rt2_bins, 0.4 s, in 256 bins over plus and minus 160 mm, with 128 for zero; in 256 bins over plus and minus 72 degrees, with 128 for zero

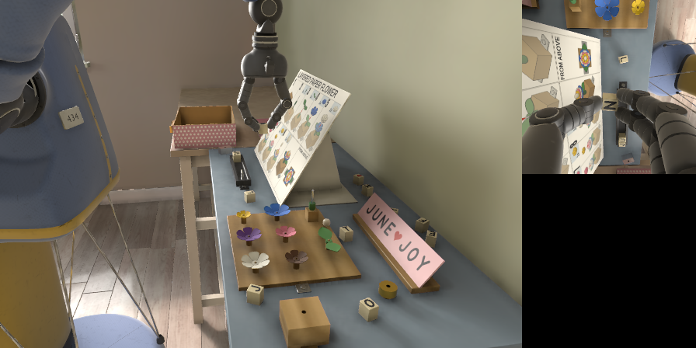R 590 44 991, -2 0 -100, -99 -10 2, 18, tips 0 -20 176, 15 20 178, -15 20 178. Camera 591 -907 1235, -1 93 -38, 100 1 0

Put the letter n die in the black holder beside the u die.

0 90 214 95 128 128 135 250 128 128 128 128 128 128 128 128 128
